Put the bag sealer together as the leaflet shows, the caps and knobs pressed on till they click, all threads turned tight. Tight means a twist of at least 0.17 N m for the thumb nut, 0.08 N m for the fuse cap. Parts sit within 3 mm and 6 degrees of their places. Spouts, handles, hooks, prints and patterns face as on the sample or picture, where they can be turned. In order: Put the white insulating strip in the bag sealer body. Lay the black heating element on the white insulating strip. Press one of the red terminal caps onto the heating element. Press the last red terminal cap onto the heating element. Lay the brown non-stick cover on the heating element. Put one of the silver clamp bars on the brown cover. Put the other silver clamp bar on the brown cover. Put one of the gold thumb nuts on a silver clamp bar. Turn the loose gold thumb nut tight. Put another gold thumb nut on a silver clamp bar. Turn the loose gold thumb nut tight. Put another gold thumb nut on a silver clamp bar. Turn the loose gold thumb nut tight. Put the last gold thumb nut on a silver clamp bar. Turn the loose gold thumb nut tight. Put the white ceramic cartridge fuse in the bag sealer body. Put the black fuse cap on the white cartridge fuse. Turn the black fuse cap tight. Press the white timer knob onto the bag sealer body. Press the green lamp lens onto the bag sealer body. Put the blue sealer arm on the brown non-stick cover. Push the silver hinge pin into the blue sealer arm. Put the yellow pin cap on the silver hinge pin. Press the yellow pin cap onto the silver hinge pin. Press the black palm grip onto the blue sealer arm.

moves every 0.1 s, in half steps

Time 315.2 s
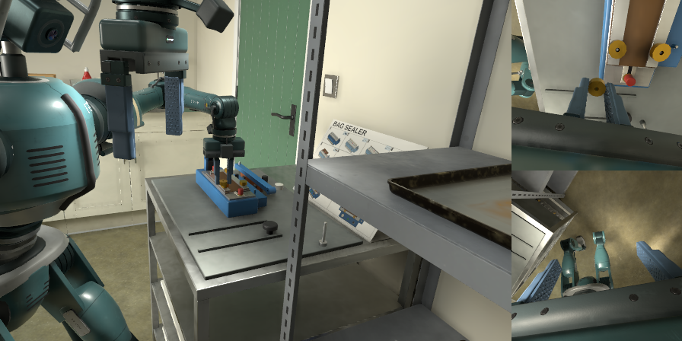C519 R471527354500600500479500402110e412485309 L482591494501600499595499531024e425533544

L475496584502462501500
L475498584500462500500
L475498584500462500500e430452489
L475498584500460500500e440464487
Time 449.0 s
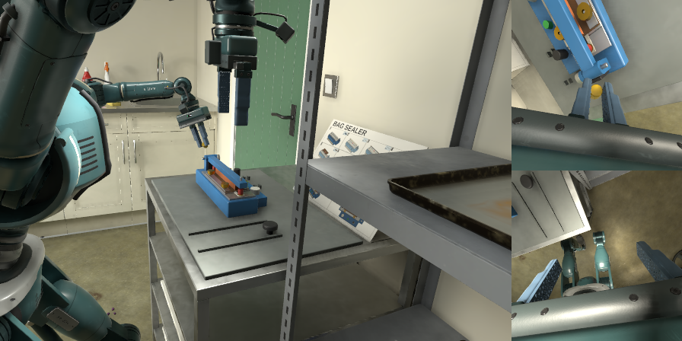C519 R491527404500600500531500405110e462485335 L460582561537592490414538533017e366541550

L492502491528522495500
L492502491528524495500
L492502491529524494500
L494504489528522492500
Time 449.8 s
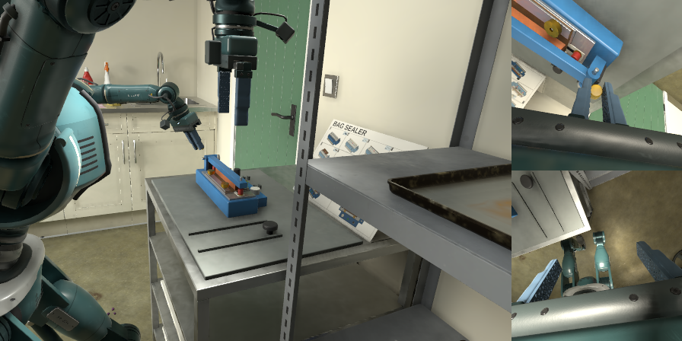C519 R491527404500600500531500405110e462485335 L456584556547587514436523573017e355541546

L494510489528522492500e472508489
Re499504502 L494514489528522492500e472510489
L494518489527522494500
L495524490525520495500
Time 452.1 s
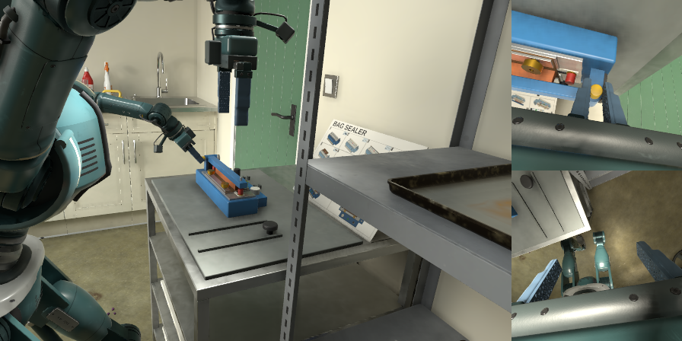C519 R491527404500600500531500405110e462485336 L458594555558577528458499591022e351542545

hold
hold
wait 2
L500488500
L500474500
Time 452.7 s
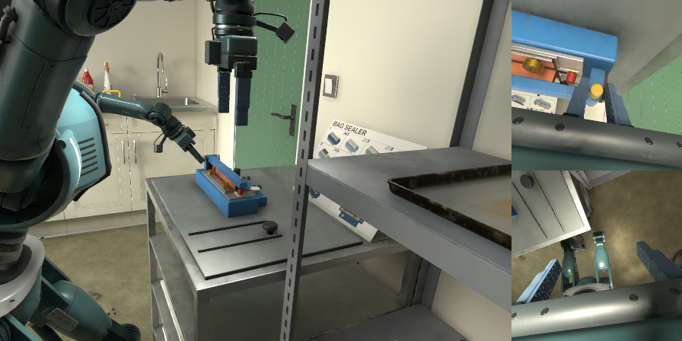C519 R491527404500600500531500405110e462485336 L458593555558576528458499591025e351542545

L500464500
L502460501499496502500
L503472503493488502500
L505484504490478502540
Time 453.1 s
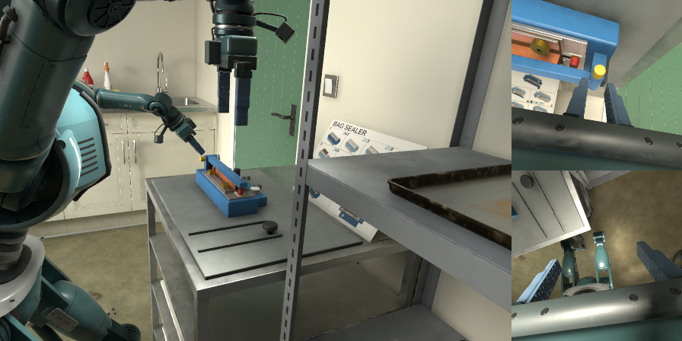C519 R491527404500600500531500405110e462485336 L459586555556577528454501589025e352542545

L503494505488472505540
L505496507485468505540
L506498505485468505540
L505500504485468505540
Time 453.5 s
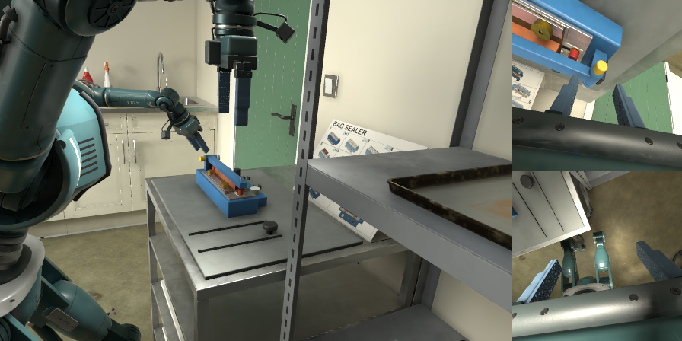C519 R491527404500600500531500405110e462485336 L460585556547582532435508576054e359542548

L505500504483466507534
L505500504483466507500
L506500505485468505500e535494509
L505500504485468505500e532492506
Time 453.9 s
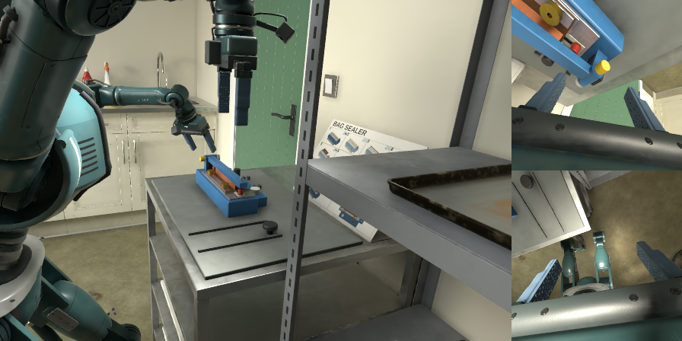C519 R491527404500600500531500405110e462485335 L461585557535588531418513556088e367541550

L505500504485468505500
L506500502485468505500
L506500502485468505500
Re500502500 L504500501485466505500e531492503
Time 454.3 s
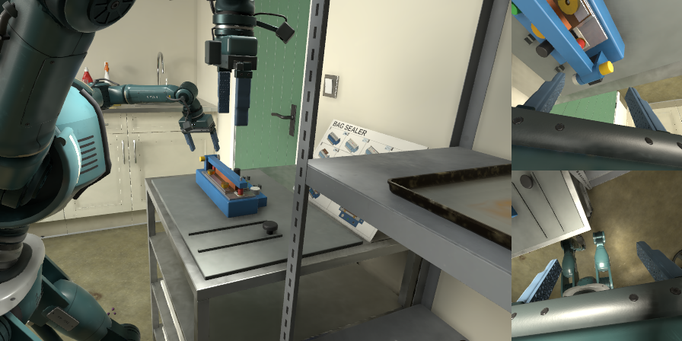C519 R491527404500600500531500405110e462485335 L462585558524593528407514533088e374541551

L503500503485466505500
L506500502485468505500
L506500502483468507500
L506500502483468507500
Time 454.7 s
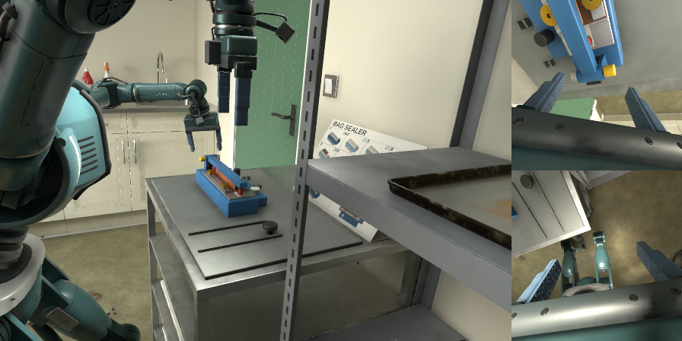C519 R491527404500600500531500405110e462485335 L463585558514597521401512507088e380539551

L506500500485468505500
L506500500485468505500
L506500502485468505500
L506500502485468505500
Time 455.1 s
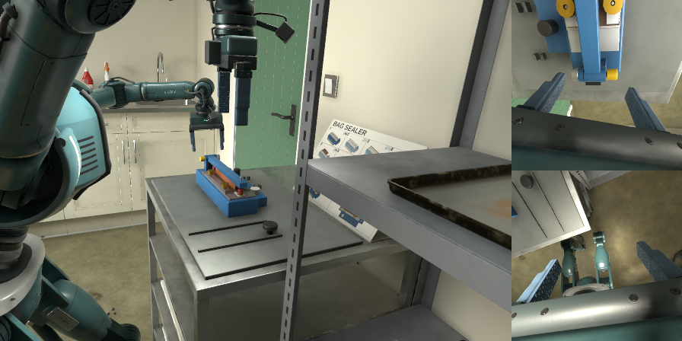C519 R491527404500600500531500405110e462485335 L464585558505599512402507481088e386539551

L507500501485468505500
L506502500486470504500
L506504500489478504500
L503508500493486502500
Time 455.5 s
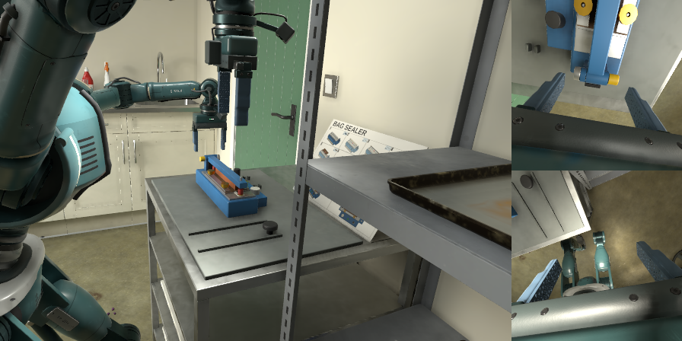C519 R491527404500600500531500405110e462485335 L465585558501600502408501461088e390539551

L503524500497492503500
L500542500
L500542500500500500500
L499532502501500498460
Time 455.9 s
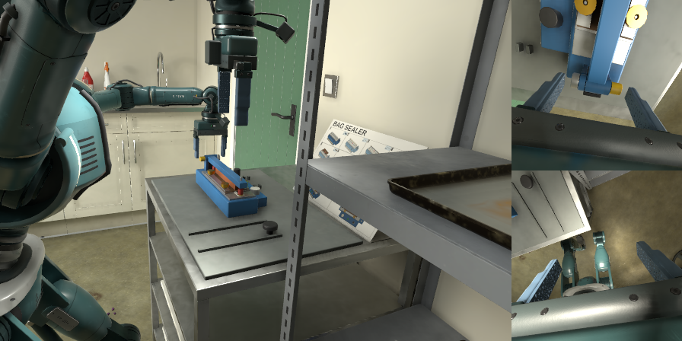C519 R491527404500600500531500405110e462485335 L466592558499600500410499457088e391541551

L500518500501500498460
L500508500500500500460
L500502500500500500460
L500502500500500500460
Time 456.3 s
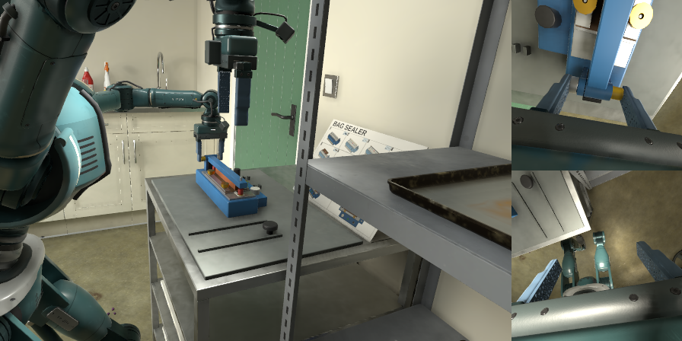C519 R491527404500600500531500405110e462485335 L466595558500600501410500457069e391542551

L499502502500500500460
L499502502500500500460
L499502502500500500460
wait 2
L500502500500500500510
hold
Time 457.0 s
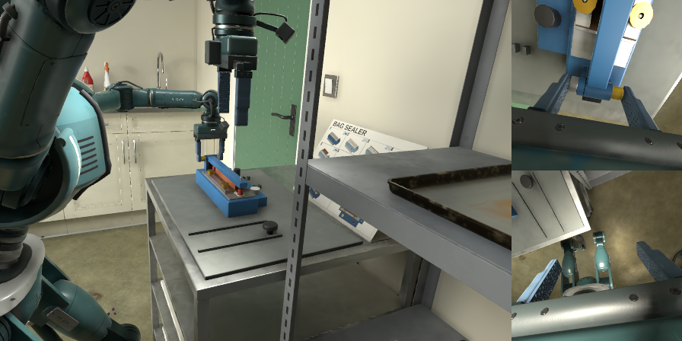C519 R491527404500600500531500405110e462485335 L466595558500600500410500457078e390542551

hold
hold
hold
L500500500500502500490
hold
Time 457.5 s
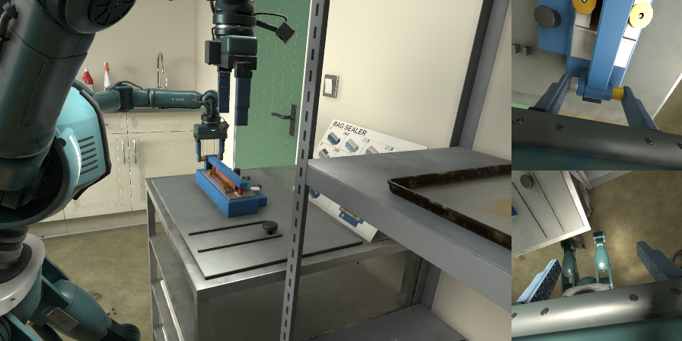C519 R491527404500600500531500405110e462485335 L466595558500600500409500458070e390542551

L500500500500500500500
hold
hold
L500500500500500500509
hold
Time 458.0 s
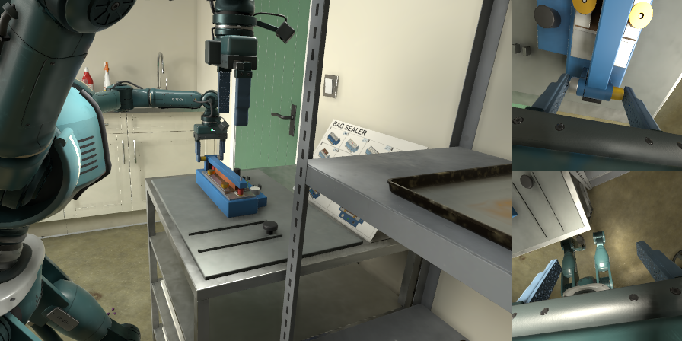C519 R491527404500600500531500405110e462485335 L466595558500600500409500458079e390542551

hold
hold
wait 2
L500486500
Re498500499 L500470500e500486500
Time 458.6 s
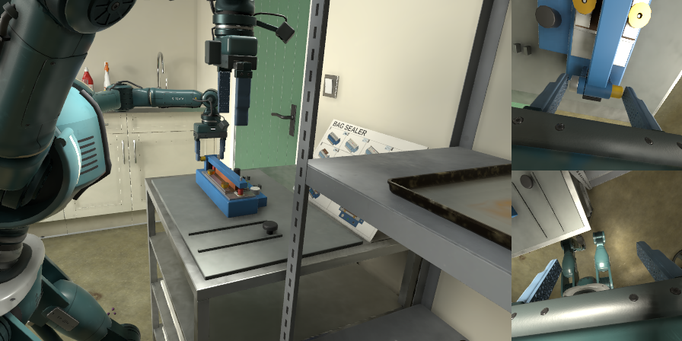C519 R491527404500600500531500405110e462485335 L466593558500600500409500458079e390541551

L500452500
L501444496
L510454482
L521472463500500500479
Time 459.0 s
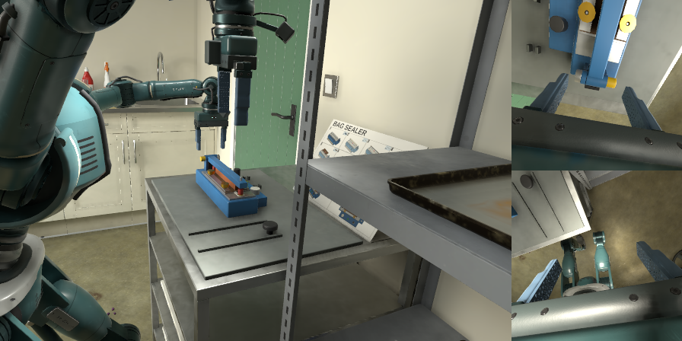C519 R491527404500600500531500405110e462485335 L467583556500600500409500457079e392538551

L537486436
L549494416
L554500407
L556502405500502500500e563492483
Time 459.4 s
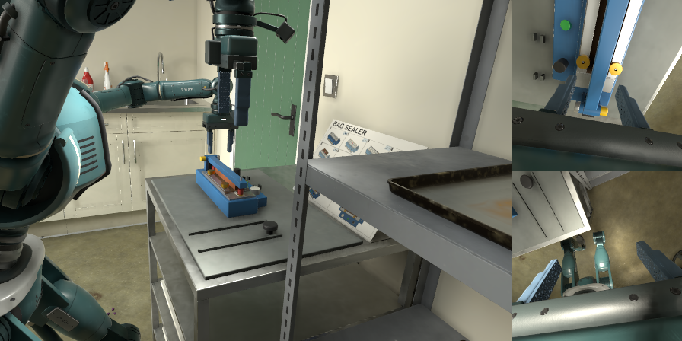C519 R491527404500600500531500405110e462485335 L477582538500600500409500458058e402537549

L555504403e567492478
L556506405e568496474
L556508405e573498468
L554508407e571498464
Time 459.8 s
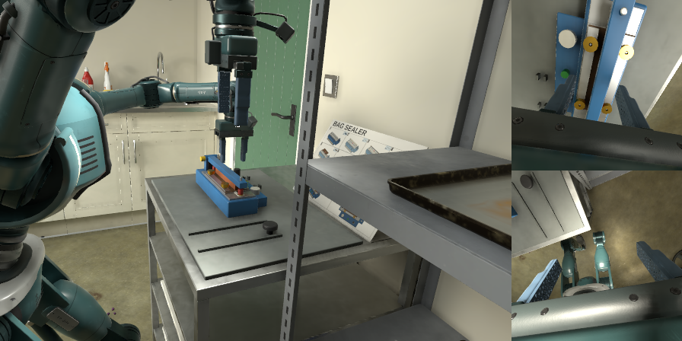C519 R491527404500600500531500405110e462485335 L489583517500600500409500458058e417536543

L553508406e571496458
L554510404500502500500
L557512404
L554518407
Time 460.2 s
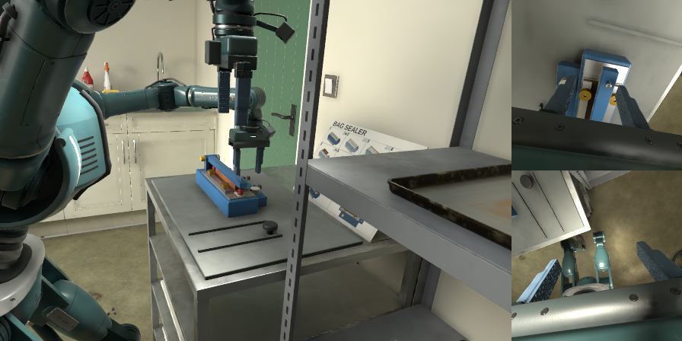C519 R491527404500600500531500405110e462485335 L501586496499600500409499459058e433536532

L553522408
L553526408
L553534411498502499500
L548544417
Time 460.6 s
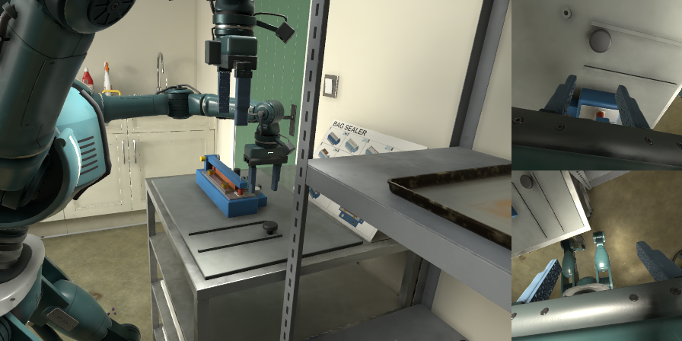C519 R491527404500600500531500405110e462485335 L513592476499600500408499460058e447538517

L538560432
L528570453
L514558478
L504538493
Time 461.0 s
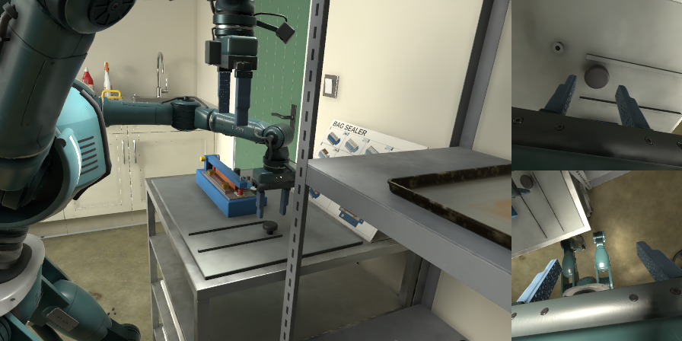C519 R491527404500600500531500405110e462485335 L517605468499600500408499460058e453545507

L500518500
hold
L500502500
hold
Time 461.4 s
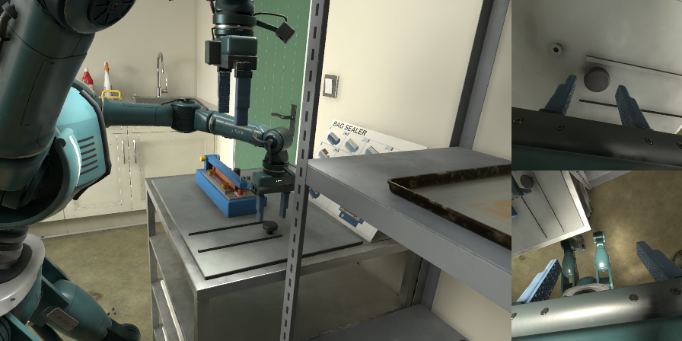C519 R491527404500600500531500405110e462485335 L517607468500600499408499460058e453546506

hold
hold
L500508500501500498500
L499520502
L499530502
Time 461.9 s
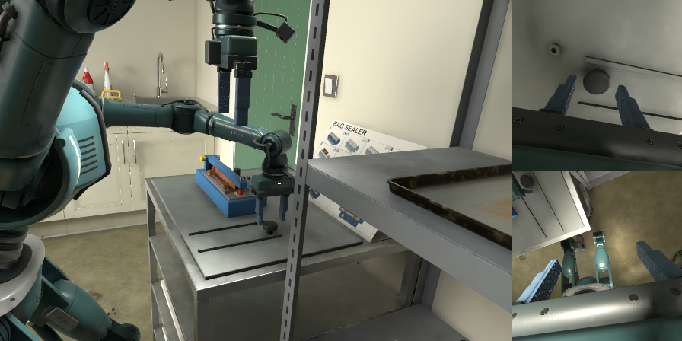C519 R491527404500600500531500405110e462485335 L517609468500600500408500460058e452547507

L500532500
L501526498
L500516500
L500506500
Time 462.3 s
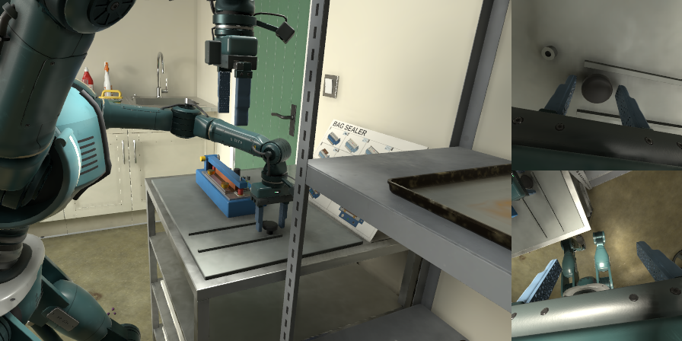C519 R491527404500600500531500405110e462485335 L517614468500600500408500460058e453550506

hold
L500500500500500500460
L500500500500500500460
L500500500500500500460
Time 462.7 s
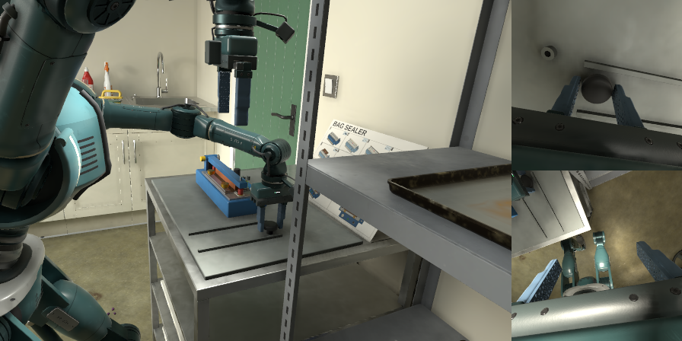C519 R491527404500600500531500405110e462485335 L517614468500600500408500460043e452550506

L500500500500500500460
L500500500500500500490
L500500500500500500490
L500500500500500500490
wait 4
L500488500
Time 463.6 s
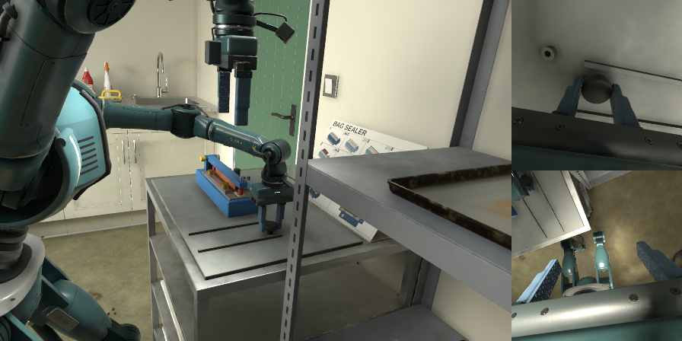C519 R491527404500600500531500405110e462485335 L517614468500600500408500460040e452550506

L500474500
L500452500
L499434502
L492422512500494500500
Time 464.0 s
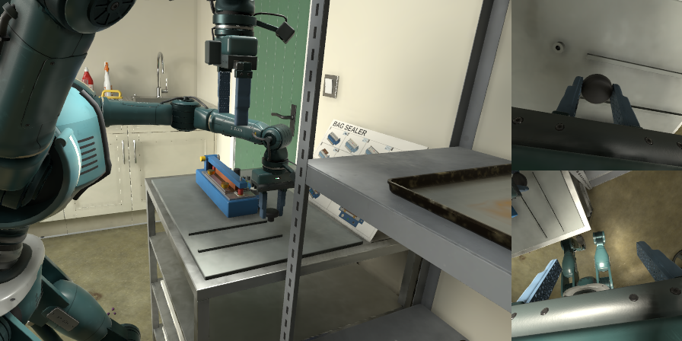C519 R491527404500600500531500405110e462485335 L517603468501600500409500460040e452545507

L481420525500488500500
L469426545500482500500
L459438557500478500500
L452448564500474500500
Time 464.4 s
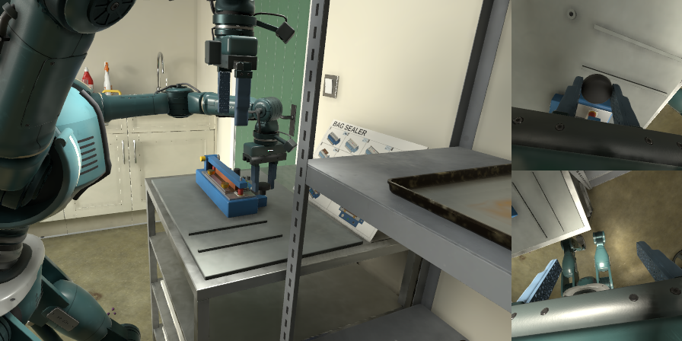C519 R491527404500600500531500405110e462485335 L510588478501600500415501447040e447538517

L448454566499472502500
L447462568500472503500
L452470564500474503500
L458482554500478500500
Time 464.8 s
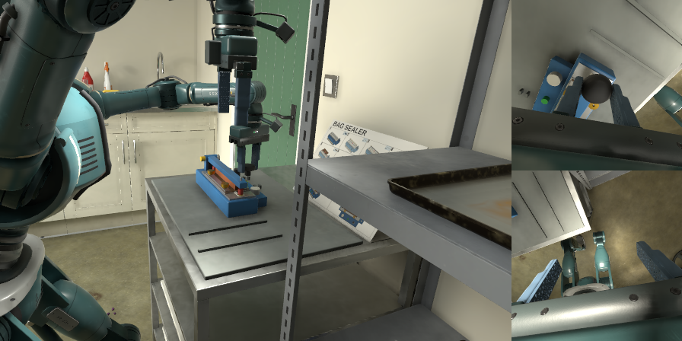C519 R491527404500600500531500405110e462485335 L499580492501600500428500431040e436534530

L467496541500482500500
L482510524502488501500
L494516510
L499512504
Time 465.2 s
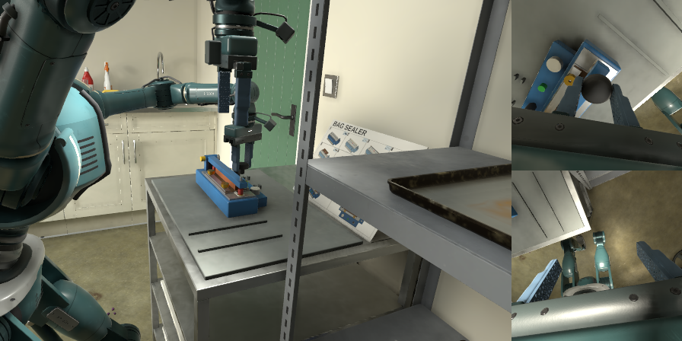C519 R491527404500600500531500405110e462485335 L496582497500600501433501426040e430535534

hold
hold
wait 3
L500506497498500499500
L500510497497500497500
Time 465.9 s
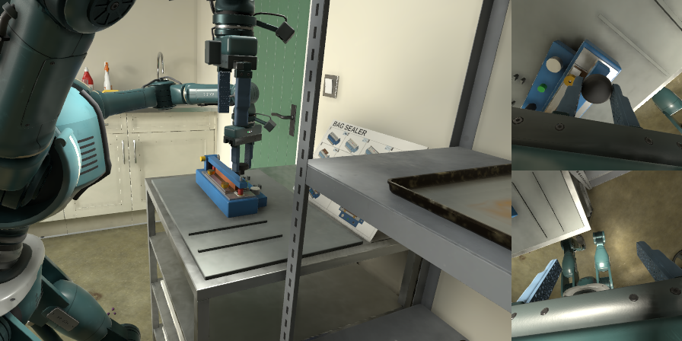C519 R491527404500600500531500405110e462485335 L495582497501600500433501426040e430535535

L498510499
L500508500
L500508500
L500510500
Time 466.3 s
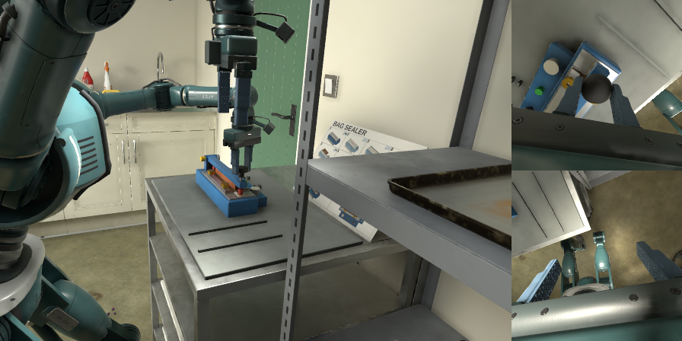C519 R491527404500600500531500405110e462485335 L495584497501600499433500426040e430536535

L500514500
L500518500
hold
L500504500
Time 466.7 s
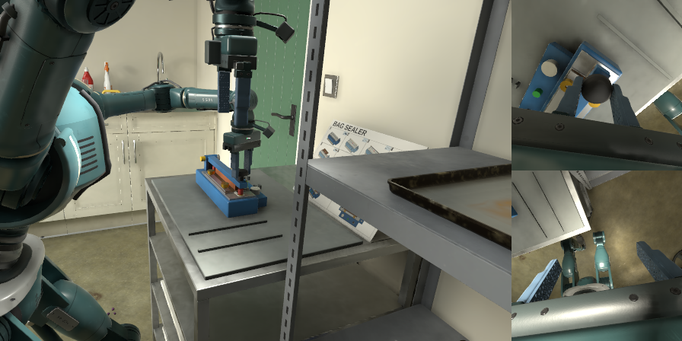C519 R491527404500600500531500405110e462485335 L495587497501600499433501426040e430538535

hold
hold
L500512500
L500518500
L500524500e500500500
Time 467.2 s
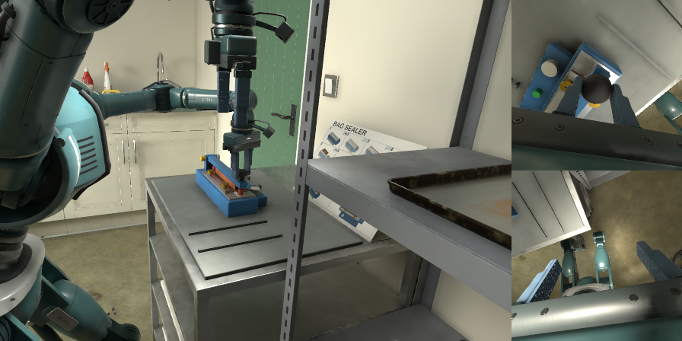C519 R491527404500600500531500405110e462485335 L495587497502600500433501426040e430538535

L500530500e500502500
L500530500e499510502
hold
hold
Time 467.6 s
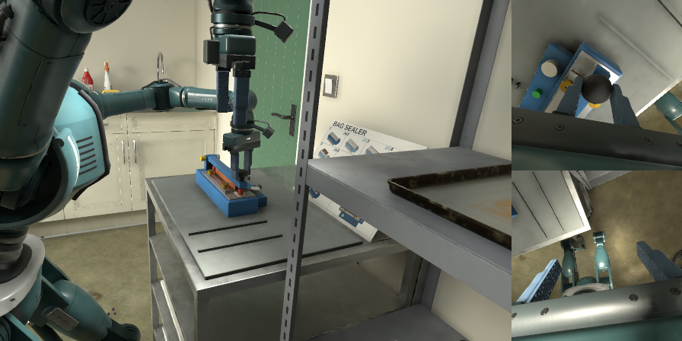C519 R491527404500600501531500405110e462485335 L495587497502600500433501426040e429537535

hold
L500522500
L500516500
L500510500
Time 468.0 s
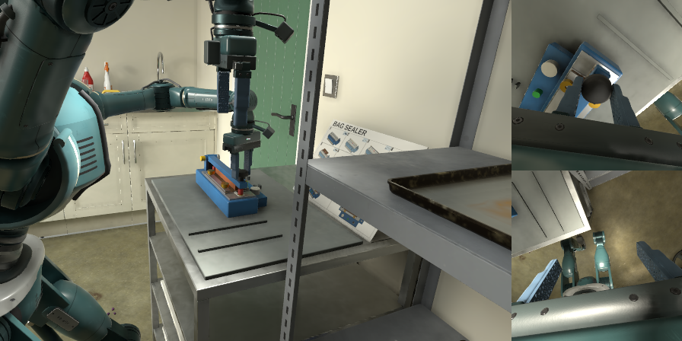C519 R491527404500600500531500405110e462485335 L495587497502600499433501426040e429537535

L500504500
L500502500
hold
hold
L500502500500500500510
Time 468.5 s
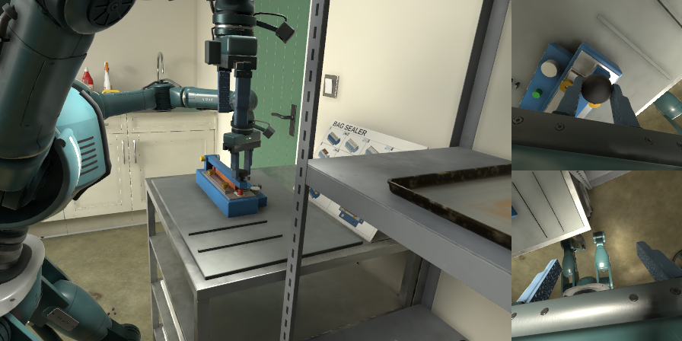C519 R491527404500600500531500405110e462485335 L495587497502600499433500426040e429537535

L500502500500500500509
hold
hold
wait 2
L500488500
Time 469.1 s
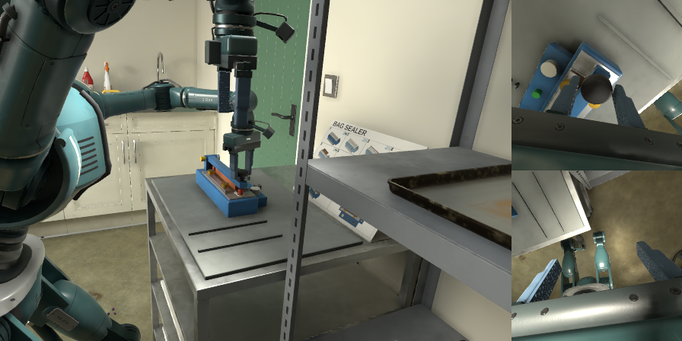C519 R491527404500600500531500405110e462485335 L495587497502600499433500426049e429537535

L500474500
L500454500
L496440502
L482444503
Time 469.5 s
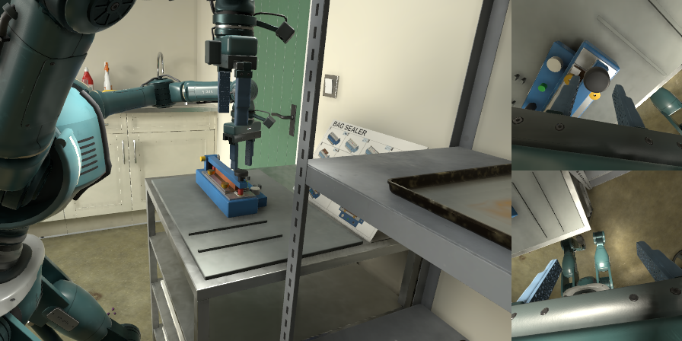C519 R491527404500600500531500405110e462485335 L495578497502600499433500426049e429533535

L465454504
L435468507
L413476509
L409484511
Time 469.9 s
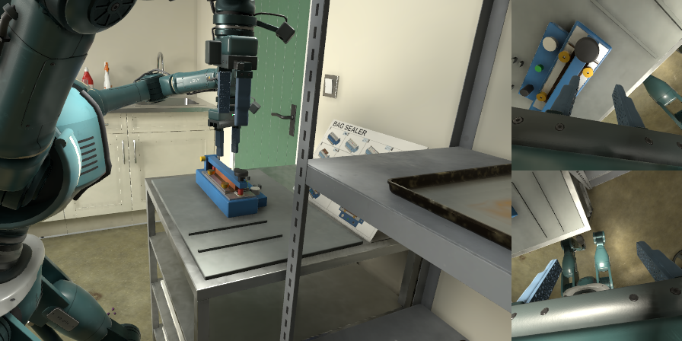C519 R491527404500600500531500405110e462485335 L482570498502600499433501426049e420531541

L419490511
L440494509
L463498503
L482500500
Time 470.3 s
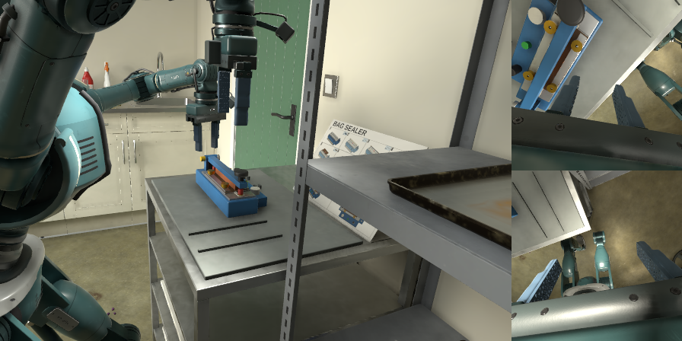C519 R491527404500600500531500405110e462485335 L469569500502600499433501426049e410531546

L494500500
hold
hold
hold
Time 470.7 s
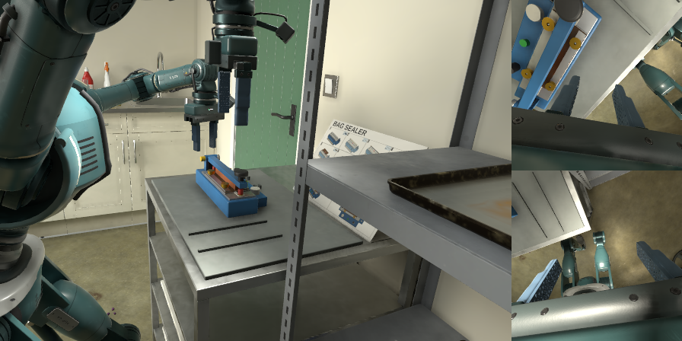C519 R491527404500600500531500405110e462485335 L468569500502600499433501426049e409531546

hold
hold
hold
hold
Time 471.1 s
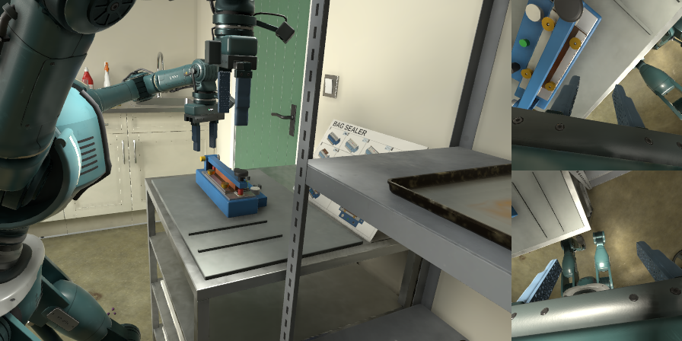C519 R491527404500600500531500405110e462485335 L468569500502600499433500426049e409531546

hold
hold
hold
hold
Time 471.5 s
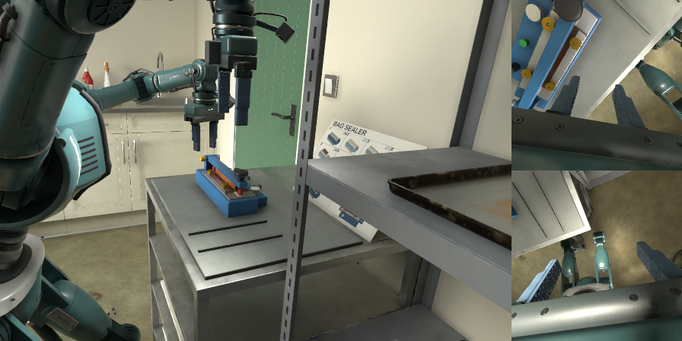C519 R491527404500600500531500405110e462485335 L468569500502600499433500426049e409531546

done
